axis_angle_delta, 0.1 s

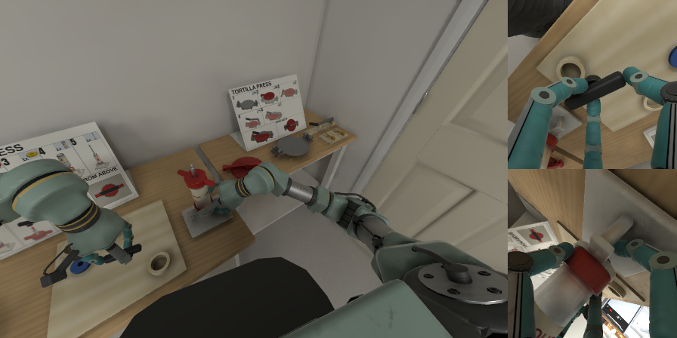R 502 -10 53, 32 72 -62, -92 8 -38, 61, tips 0 -33 146, 31 18 147, -37 27 148. L 383 208 120, 0 0 -100, -3 100 0, 37, tips 0 48 147, 14 -7 148, -15 -6 148. Base. Camera 103 -28 575, 68 -25 -69, -35 -94 0

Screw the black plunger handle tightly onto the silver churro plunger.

right position: 0.0 0.0 0.0; rotation: -0.35 -0.88 0.31 0.2; gripper: 4.6; thumb: 0.0 1.6 -0.5; index: -0.1 0.1 0.0; middle: 1.8 -1.6 -0.4
left position: 2.9 -5.2 5.5; rotation: 0.00 0.01 1.00 7.5; gripper: 2.3; thumb: 0.0 -0.2 -0.2; index: -0.7 -0.1 -0.4; middle: 0.8 -0.2 -0.4
base: 0.0 0.0 0.0
